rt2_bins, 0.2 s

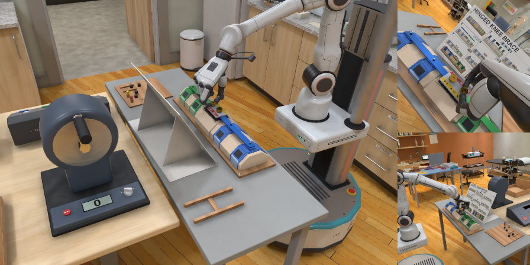R 555 -56 91, 0 1 -100, 93 36 0, 8, tips 24 45 154, 25 86 156, 9 63 90, -14 60 80, -31 59 72. Base. Camera 1108 1013 825, -34 -73 -59, -91 41 2

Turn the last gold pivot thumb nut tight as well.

0 127 127 128 127 128 102 255 128 131 127 129 125 127 128 128 128 128 129 128 128 128 128 128 128 128
